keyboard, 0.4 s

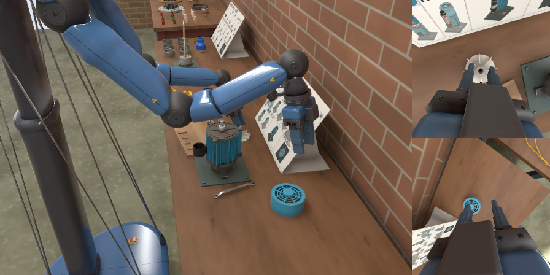R 252 584 848, 20 97 -17, -64 0 -77, 46. L 128 849 1388, 36 92 -12, -32 0 -95, 33. Base. Camera 906, -1 55 84, 100 2 0

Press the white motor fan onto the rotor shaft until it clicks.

R> f1 L> a1 f10 s1 i1 e1
